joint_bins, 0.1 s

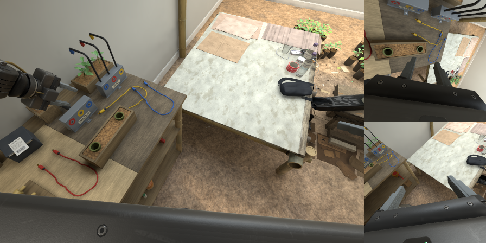R joints 85 105 -93 131 -32 0 -95, 423 -452 398, 69 37 -61, 48 -88 0, 110. L joints 35 71 -25 119 -76 -16 5, 492 432 326, 49 -19 -85, 75 -42 52, 46. Torso joints 912. Base. Head 5 57. Camera 120 6 794, 54 4 -84, 8 -100 0

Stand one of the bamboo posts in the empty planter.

128 128 127 128 129 128 128 255 129 133 121 132 130 126 137 107 129 128 128 128 128 128
